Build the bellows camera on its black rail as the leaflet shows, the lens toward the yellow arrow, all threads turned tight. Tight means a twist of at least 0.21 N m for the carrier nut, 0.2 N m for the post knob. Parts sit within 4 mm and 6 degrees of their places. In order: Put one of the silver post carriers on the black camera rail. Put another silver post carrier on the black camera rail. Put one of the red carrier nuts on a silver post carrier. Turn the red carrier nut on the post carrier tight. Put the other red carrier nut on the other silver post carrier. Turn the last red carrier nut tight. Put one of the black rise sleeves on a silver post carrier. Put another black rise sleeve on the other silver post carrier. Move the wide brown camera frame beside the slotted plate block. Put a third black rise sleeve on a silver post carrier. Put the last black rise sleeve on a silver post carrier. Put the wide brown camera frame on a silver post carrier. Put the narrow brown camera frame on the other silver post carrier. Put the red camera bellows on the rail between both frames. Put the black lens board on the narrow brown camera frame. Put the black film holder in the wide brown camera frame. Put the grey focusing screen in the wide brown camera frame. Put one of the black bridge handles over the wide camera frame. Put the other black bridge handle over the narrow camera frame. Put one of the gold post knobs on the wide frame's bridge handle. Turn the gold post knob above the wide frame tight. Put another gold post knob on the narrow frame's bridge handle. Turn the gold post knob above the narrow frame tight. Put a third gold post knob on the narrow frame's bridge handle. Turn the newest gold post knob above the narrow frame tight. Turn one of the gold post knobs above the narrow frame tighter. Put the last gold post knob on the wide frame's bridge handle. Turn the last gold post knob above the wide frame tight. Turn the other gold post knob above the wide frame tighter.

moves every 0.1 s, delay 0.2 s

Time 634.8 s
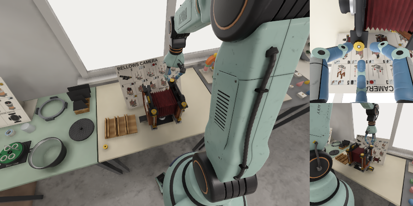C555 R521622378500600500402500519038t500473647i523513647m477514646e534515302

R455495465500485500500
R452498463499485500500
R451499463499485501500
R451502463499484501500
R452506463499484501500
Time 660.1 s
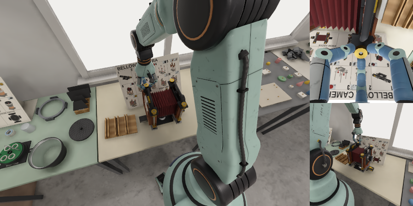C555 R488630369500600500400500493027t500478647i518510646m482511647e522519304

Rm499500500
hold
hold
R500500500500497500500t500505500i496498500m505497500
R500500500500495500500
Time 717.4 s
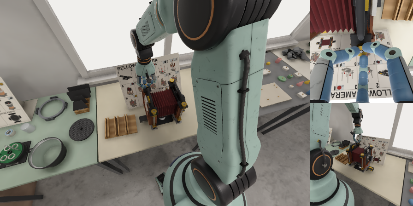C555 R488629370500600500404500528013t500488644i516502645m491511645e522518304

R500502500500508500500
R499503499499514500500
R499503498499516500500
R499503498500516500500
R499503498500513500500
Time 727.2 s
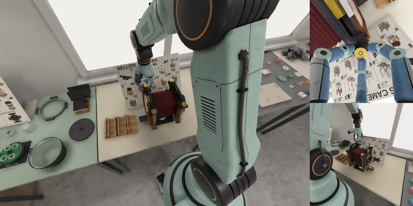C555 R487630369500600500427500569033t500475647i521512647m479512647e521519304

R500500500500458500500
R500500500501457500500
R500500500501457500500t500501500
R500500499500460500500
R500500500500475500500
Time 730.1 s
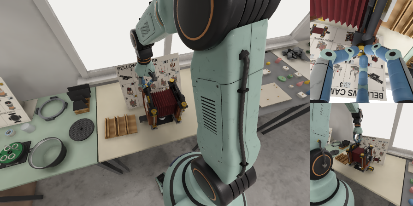C555 R487629370500600500400500498012t500487645i513506645m492510645e522518304

R500504498500506500500
R500504498500506501500
R500504499500506501500
R500504499500506500500
R500504499499506500500
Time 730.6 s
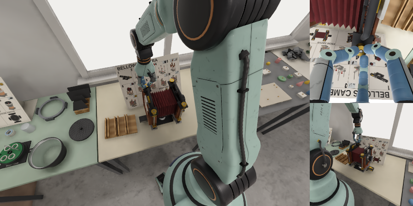C555 R487629370499600500401499510012t500487645i514505646m492511645e522518304

R500504499499507500500
R500504498500511500500
R500504498500514500500
R500504499500516500500
R500504499499517500500
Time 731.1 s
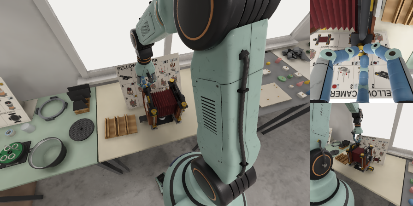C555 R488629370500600500403500524012t500487644i515504646m493512644e522518304

R500504499499517501500
R500504499500517501500
R499504499500516500500
R499504499500516500500
R499504499500513500500
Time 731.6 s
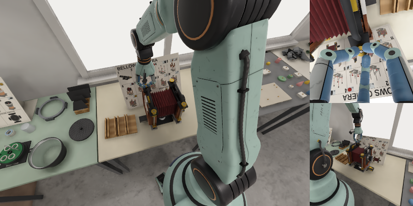C555 R488629369499600500413500550013t500488644i516502645m495515644e522518304

R499504500500508501500
R499504500500506501500
R499504500500506500500
R499504500500506500500
R499504500500507501500
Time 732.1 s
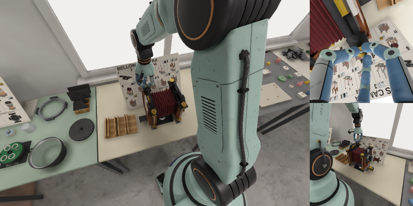C555 R488629369500600500424500565013t500488644i515500645m496516644e522518304

R499504500500510501500
R499504500500513500500
R499504500500509500500
R499504500501504501500
hold
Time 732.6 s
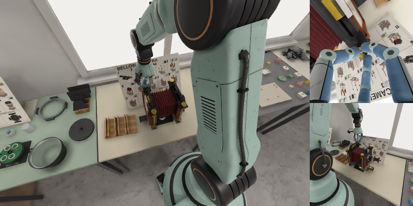C555 R488630369500600499436501576013t500488643i515499645m498517643e521519305

hold
R499500501500500500500
hold
hold
hold
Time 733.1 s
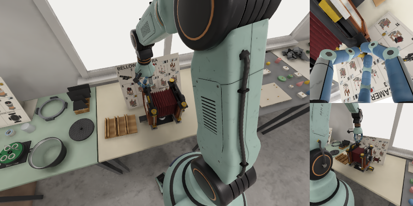C555 R488629369500600500438500579013t500488643i515498644m498517643e522518304

R500500500500500500500
hold
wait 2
Ri470491478m520475479
R500502501500497500500t500517490i473492481m517477482
R500503501501494501500t500506497i485499492m505484493
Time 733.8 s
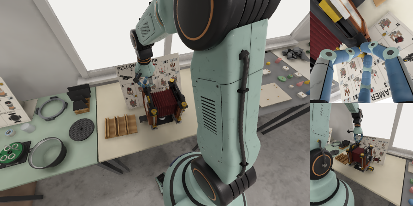C555 R488630369500600499438501579013t500488643i515498644m498517643e522518304

R500503501501494501500t500493502i501508500m490493501
R500504501500495500500t500489503i507511502m484497503
R500504500500496500500t500488504i508512503m482498504
R501503500500495500500t500487504i505508502m486499502
R501503500500491500500t500489504i501504501m494499501
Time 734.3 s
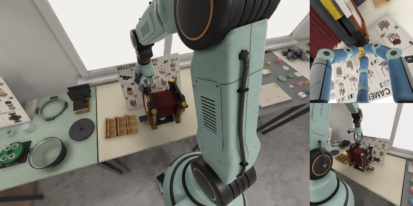C555 R487630369500600500432500573023t500483644i519508646m484513646e522518304

R500500500500486500500t500498500i500501500m500499500
R500500499500474500500t500503499
R500500500501463500500
R500500500501458500500
R500500500500457500500t500501500
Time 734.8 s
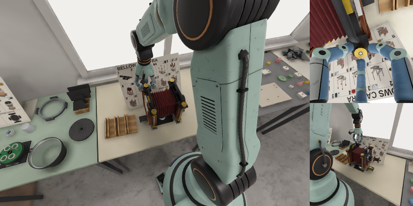C555 R488630369499600500408499540032t500476647i520512646m479512647e522519304

R500500500500457499500
R500500500501461499500
R500500500500476500500
R500500500500491500500
hold
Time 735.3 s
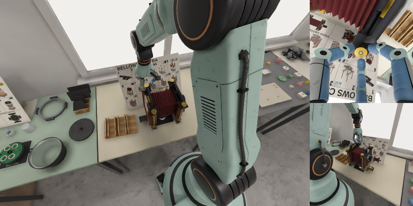C555 R488630369500600500403500474031t500477647i520512646m480512647e522519304

hold
Rt500505500i496498500m504498500
hold
Rt500505500i496498500m505497500
Rt500500499i496498500m505497500
Rt500499500i496498500m501500500
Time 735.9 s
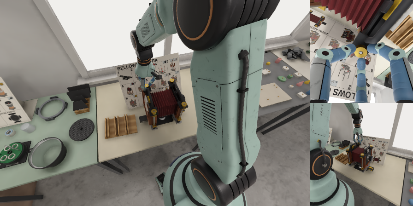C555 R488630369500600500404500471025t500480647i518510646m482510647e522519304

Rt500506498i495497498m506496497
Rt500517493i483490490m519489489
Rt500522489i477486484m525486483
R500501500500503500500m524486484
R500501500500510500500m522485485
R501503500499515500500t500514493i481488487m519487487
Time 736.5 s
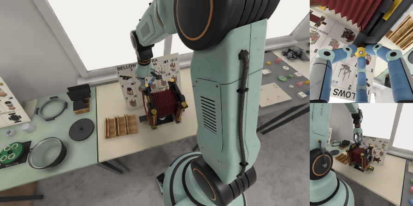C555 R488630369500600500404500471018t500482646i514509646m486509646e522519304

R501504499499516500500t500515492i479488486m519486486
R501504499499516500500t500516491i478488485m519485485
R501504499500516500500i477488484m520484484
R500504499500514500500t500517490i475488483m521483483
R500504499499510500500t500518490i474488482m521482482
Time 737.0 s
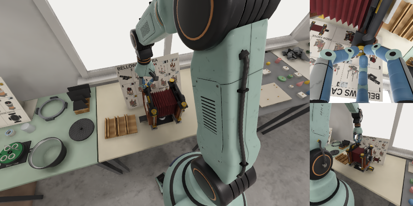C555 R487629370500600500400500494012t500487644i514506645m491511645e522519304

R500504499499508500500t500519489i473488481m522481481
R500504499500507500500t500519488i472487479m522480480
R500504499500506501500t500520488i471487479m523480479
R500504499500506501500t500521487i470487477m523479478
R500504499500508500500
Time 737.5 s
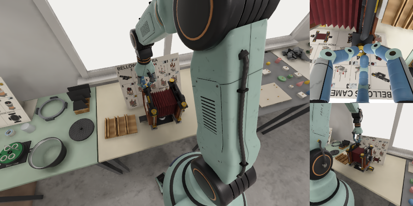C555 R487629370500600500401500513013t500487644i515504645m492512645e522518304

R500504499499512500500
R500504499499516500500
R500504499500517500500
R500504499500517500500
R500504499500516501500
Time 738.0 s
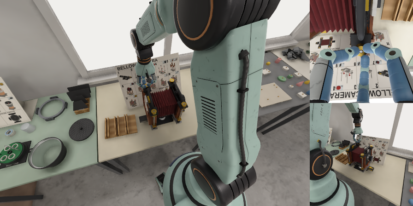C555 R488629370500600500406500533013t500488644i516502645m494513644e522519304

R500504499500516501500
R499504499500517500500
R499504499500515500500
R499504500500510501500
R499504500500507501500
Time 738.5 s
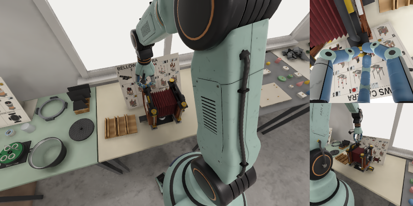C555 R488630369500600500418500557014t500488643i516501645m496516644e522518304

R499504500500506500500
R499504500500506500500
R499504500500506501500
R499504500500508501500
R499504500500513500500
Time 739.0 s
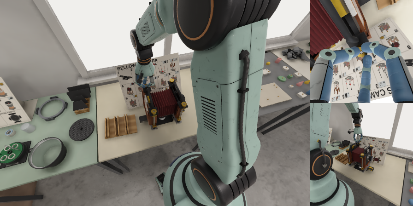C555 R488630369500600500426500567014t500488643i516499644m497516643e522518304

R499503500500512500500
hold
hold
R500500500500500500500
hold
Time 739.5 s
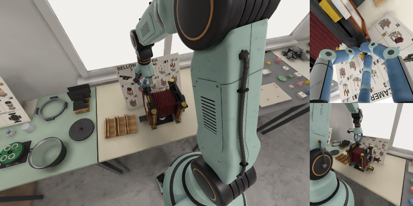C555 R488630369500600500438500578013t500489643i515498644m498517643e522519304

hold
hold
R500502501500498501500i470491479m519475480
R500503501501495501500t500514492i475494484m515478484
R500503501501495500500t500502499i489501495m502486495
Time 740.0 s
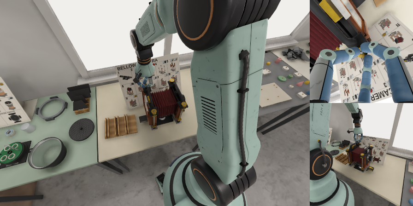C555 R488630369500600499437501578013t500489643i515498644m498517643e522519304

R500503501500495500500t500491503i503509501m488494502
R500503501500495500500t500488504i507511503m483497504
R501504500500495500500t500488504i508513503m483498503
R501504500500492500500t500487504i504507502m487500502
R500501500500486500500t500495502m494498501
